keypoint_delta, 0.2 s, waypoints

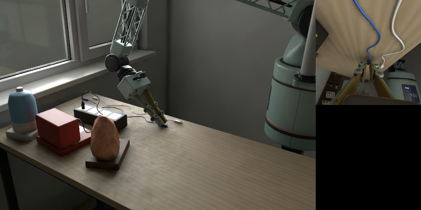R 16 617 1240, 60 64 -48, 63 0 78, 12. Base. Camera 643, 0 40 92, 100 -1 0

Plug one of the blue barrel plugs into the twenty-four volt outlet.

R495456484495528534485528530 B499500500
